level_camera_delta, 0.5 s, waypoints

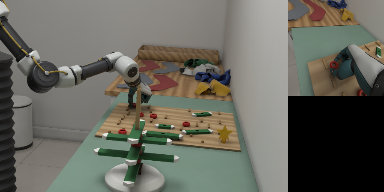R -10 489 1621, -20 94 28, 81 0 59, 12, tips 16 27 124, 16 65 125, 6 44 68, -10 40 60, -21 40 54. Base. Camera 513, 1 27 96, 100 -5 0

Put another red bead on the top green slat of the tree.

R509445494500500500488t501517495i502484495m500500495r500502497l500501498 B500500500
